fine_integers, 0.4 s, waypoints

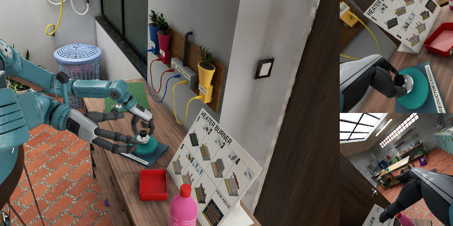R 507 -108 449, 92 30 -25, 31 -95 -3, 96, tips 15 -12 123, 21 106 124, 4 106 125. L 542 342 104, 0 1 -100, -100 8 0, 28, tips 15 -17 124, 15 -76 126, 6 -43 73. Base. Camera 559 -697 877, 7 84 -54, 100 -6 5
50724,-10758,44928,-23014,-3404,-17807,9600,1502,-1201,12308,2122,10563,12425,404,10632,12533,54156,34234,10386,-21319,23031,128,2779,1538,-1704,12427,1509,-7616,12551,646,-4350,7346,0,0,0

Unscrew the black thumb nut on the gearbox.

50692,-10811,44975,-23003,-3375,-17831,9600,1500,-1198,12308,2123,10560,12426,403,10630,12534,54254,34326,10474,-9963,29770,6,2785,1552,-1682,12462,1512,-7633,12483,613,-4305,7448,-16,64,2
